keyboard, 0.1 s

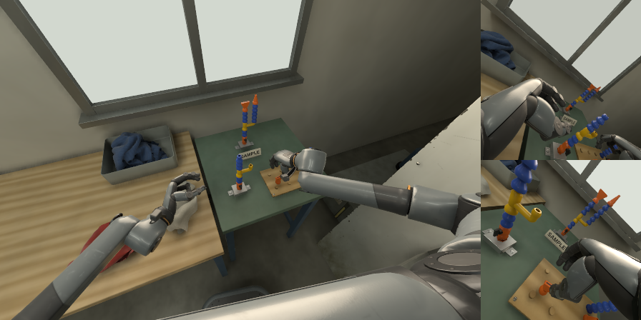R 159 636 459, 0 100 7, -45 -6 89, 40, tips 16 19 124, 26 75 125, 6 75 125, -13 40 67. L -143 547 343, 85 18 50, 51 0 -86, 33, tips 17 -22 124, 26 -72 125, 6 -72 125, -13 -40 67. Base. Head -10 51. Camera 1542, 0 78 63, 100 0 0

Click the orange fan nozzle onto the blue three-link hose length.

R> d2 f7 w1
